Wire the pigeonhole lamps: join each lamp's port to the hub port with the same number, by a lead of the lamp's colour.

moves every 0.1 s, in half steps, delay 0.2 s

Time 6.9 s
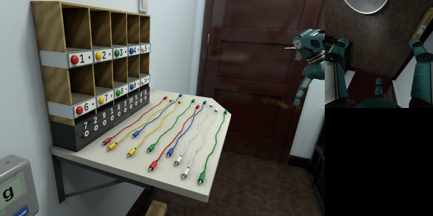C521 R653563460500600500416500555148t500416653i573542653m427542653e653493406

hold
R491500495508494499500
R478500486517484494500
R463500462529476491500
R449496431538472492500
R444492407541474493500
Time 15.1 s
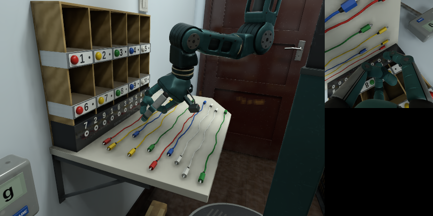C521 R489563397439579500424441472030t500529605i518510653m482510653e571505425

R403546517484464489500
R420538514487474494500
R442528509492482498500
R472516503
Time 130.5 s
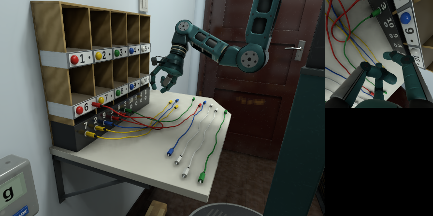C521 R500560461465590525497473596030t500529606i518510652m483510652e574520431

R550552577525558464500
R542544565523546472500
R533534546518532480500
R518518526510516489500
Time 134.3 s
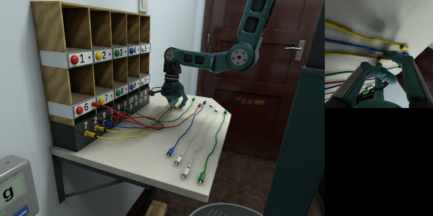C521 R518585483520586547534448579029t500529606i517510652m483510653e568520435

hold
Ri495497500m505497500
Ri479488488m521488488
Ri479488486m522488486
Ri479488485m521488485
Ri479488485m521488485
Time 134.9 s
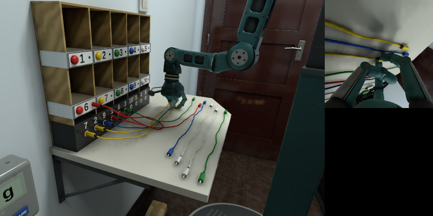C521 R518585483520586547534448579020t500529607i511506650m489506651e568520435

hold
hold
Rt500500499
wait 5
R500494500
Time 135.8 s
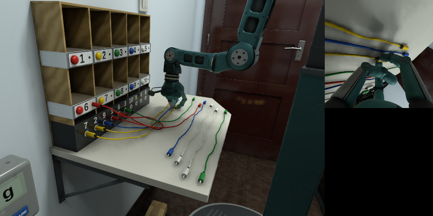C521 R518585483520586547534448579019t500529606i511506650m490506650e568520435

R501478497500498500500
R505462490500492500500
R522464456500468496500
R538474420498442492500
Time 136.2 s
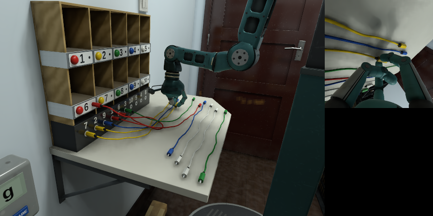C521 R518582482520586548533449579019t500529606i510506650m490506650e568520434

R545484405495428491500
R541488407493424493500
R526490416491422496500
R505490424488422500500
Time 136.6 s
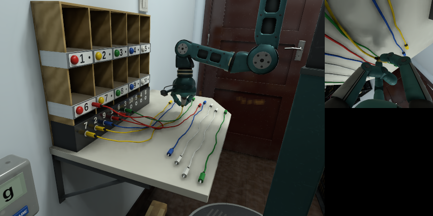C521 R526576466502586550493450586019t500529606i510506650m490506650e582520427

R481484427486424508500
R463478429484426517500
R451470427483428522500
R444462424482430528500
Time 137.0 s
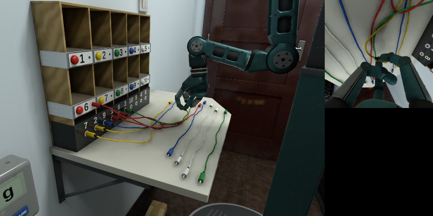C521 R524573448472589535447455572019t500529606i510506650m490506650e594519424

R446454420478430532500
R453448419473434536500
R455448422464442536500
R447452432455452537500
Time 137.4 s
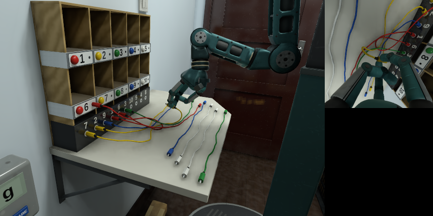C521 R512564430443582499426450544019t500529606i510506650m490506650e595519425

R418466461445472529500
R391482494436492518500
R378494519432510504500
R383502527435518490500
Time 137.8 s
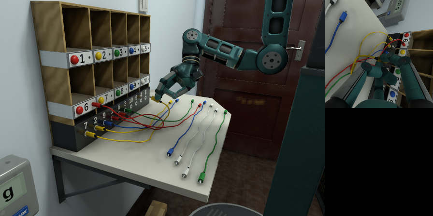C521 R497555417432558456427447543019t500529606i510506650m490506650e587520425

R409502523448516485500
R437498515463514485500
R469498507480508491500
hold
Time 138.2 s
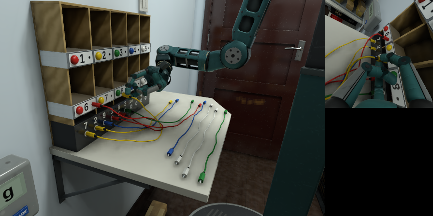C521 R474554422429540442431475568019t500529606i510506650m490506650e563519436

R502502499
hold
hold
R488514503490498504500
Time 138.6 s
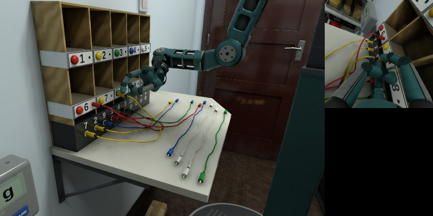C521 R471554422428538441432481571019t500529606i510506650m490506650e558518439

R476524507484496508500
R477518509487498506500
R484506508
R485500507
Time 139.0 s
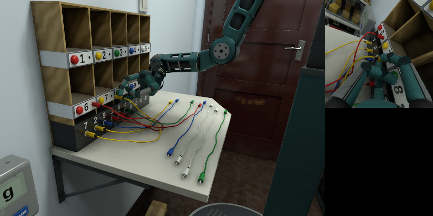C521 R468557423428531438431484571019t500529606i510506650m490506650e554516441

R487498506
R490498506
hold
hold
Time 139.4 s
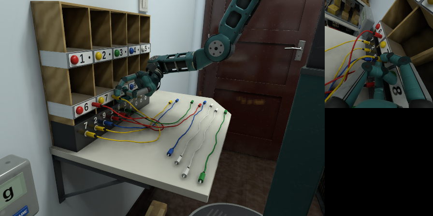C521 R466557424428530437431485571019t500529606i510506650m490506650e550514444

R491500508
R490498511
R490498511
R488498512
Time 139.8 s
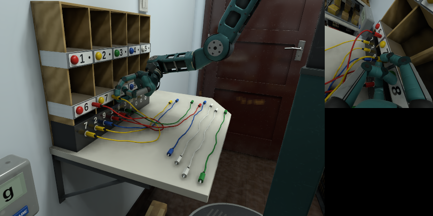C521 R466557425429530437431485571019t500529606i510506650m490506650e549514444

Rt500500501
R488500512
R487500510
Rt500500499
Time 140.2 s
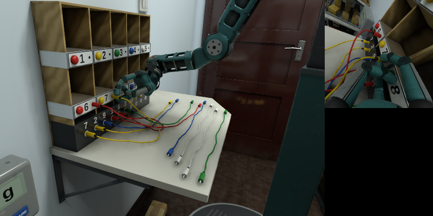C521 R466557425429530436431485570019t500529606i510506650m490506650e548514445

hold
R493500507
hold
R494500506
hold
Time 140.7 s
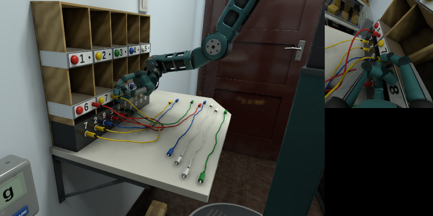C521 R465557425429530437431485570019t500529605i511506650m490506650e548513445

R491498508
R487496510
R486498511
R485500509
R486500508
R489500509
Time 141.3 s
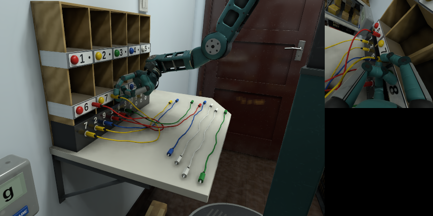C521 R465557426429531436430485570019t500529605i511506650m490506650e547513445

R496500505
R502500499
hold
R503500501
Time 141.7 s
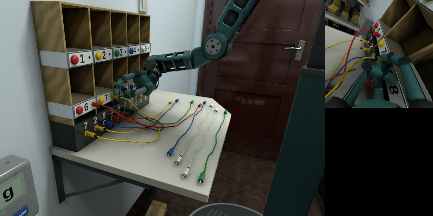C521 R465557426429531437431485570019t500529605i511506650m490506650e548513445

hold
hold
Rt500500501i496498495m504498495
Ri510506498m490506498
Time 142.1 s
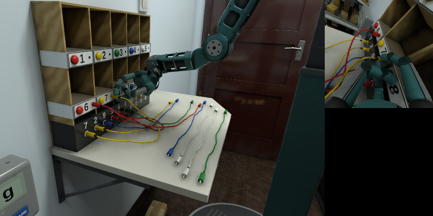C521 R465557425428530437431484571019t500529605i511506650m490506650e549514444

Rt500500499
Ri510506498m490506498
Rt500501500i505503502m495503502
Rt500500501i500500504m500500504
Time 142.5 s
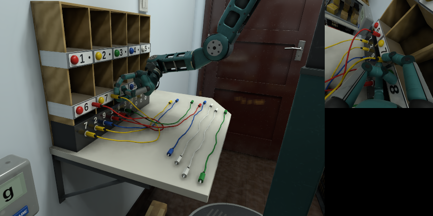C521 R465557426428531437431484571028t500529606i516509648m484509648e549514444

Ri496498504m503498504
Rt500500501i496498503m504498503
Ri497498501
hold
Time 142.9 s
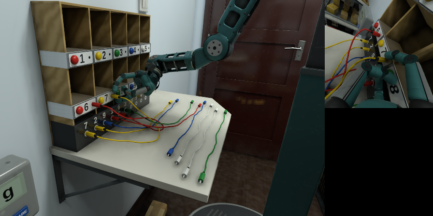C521 R465557426428531438432484571034t500529606i520512651m480511651e549514444

hold
R521494511
R544486522
R566476528505510504500
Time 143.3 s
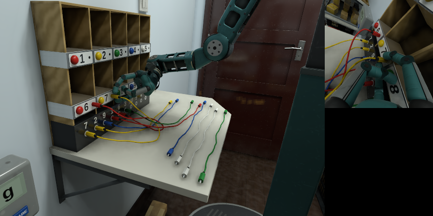C521 R466556426428531437431484571030t500530607i517510652m483510652e549514444

R579466529510522505500
R586468541517534497500
R584480561523544484500
R579500576523552472500
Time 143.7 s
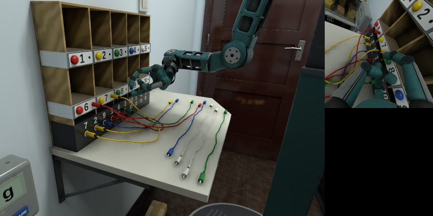C521 R480551433421533448440479577030t500530607i517510652m483510652e564519438

R572516583521554461500
R571528581518554456500
R575536576516554453500
R580538573514554449500
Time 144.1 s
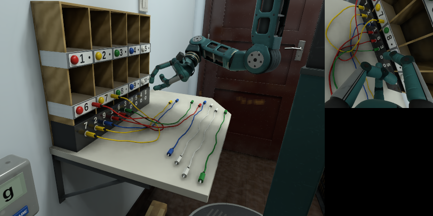C521 R497552450419558486467476591030t500530607i517510652m483510652e580520426

R582538572513554448500
R579538571512554450500
R577538572513556452500
R577538575513556452500
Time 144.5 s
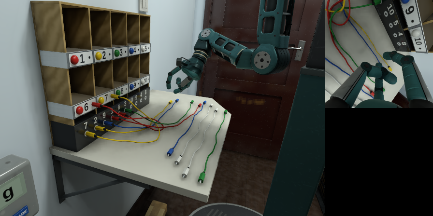C521 R516561467447583520496473596030t500530607i517510652m483510652e584520420

R578538577514556454500
R574538574518554456500
R571538574520552460500
R558532561517542466500
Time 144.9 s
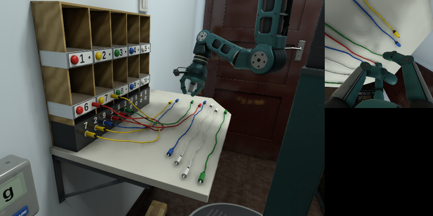C521 R534569483491590542524461589030t500530607i517510652m483510652e583520422

R543524544513528476500
R525514525508516486500
R509506511
hold
